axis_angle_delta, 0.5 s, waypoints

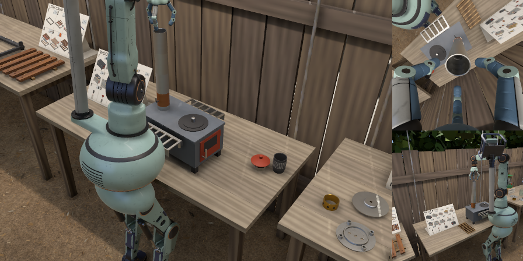R 324 124 1277, -1 0 -100, 91 41 -1, 76, tips 0 -46 146, 40 23 146, -40 23 146. Base. Camera -899 -1005 1902, 65 49 -58, 61 -79 0

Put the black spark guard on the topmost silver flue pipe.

position: 2.5 -10.6 1.2; rotation: 0.12 -0.31 -0.94 0.2; gripper: 8.4; thumb: 0.0 -0.4 0.1; index: 0.4 0.2 0.1; middle: -0.4 0.3 0.1
base: 0.0 0.0 0.0
